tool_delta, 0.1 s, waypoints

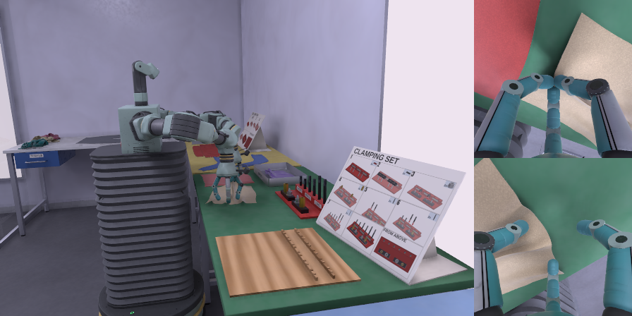R -50 453 1380, 0 99 -12, -84 -6 -54, 73, tips 0 -45 147, 38 22 147, -39 23 146. L -35 440 1621, 0 99 12, 90 6 -43, 2, tips 0 10 144, 7 -3 143, -8 -4 144. Base. Camera 486, -1 20 98, 100 3 0

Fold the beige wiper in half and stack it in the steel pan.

R496495502499500510483t500510499i488494498m511494499 L500500500500500500498t500492496i489506493m511506493 B500501500
